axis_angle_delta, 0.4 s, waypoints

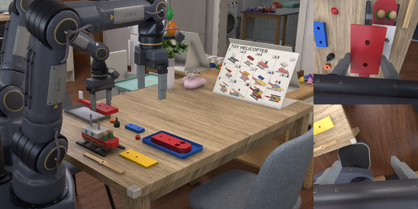R 386 -203 357, 0 0 -100, 0 -100 0, 110. L 434 300 150, 0 -1 -100, -96 -26 1, 64. Base. Camera -160 -1186 693, 47 82 -32, 87 -50 0

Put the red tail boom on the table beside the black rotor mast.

right position: 0.0 0.0 0.0
left position: 6.4 1.8 -6.7; rotation: 0.86 -0.51 0.00 0.5; gripper: 5.4
base: 0.0 0.0 0.0
